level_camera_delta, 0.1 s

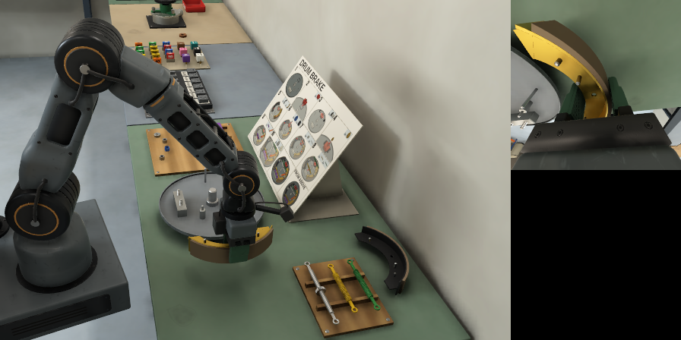R 7 740 798, -1 100 -1, 28 0 -96, 40. Base. Camera 807, 4 56 83, 100 -7 0

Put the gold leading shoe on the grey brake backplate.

R486480546500500500488 B500500500
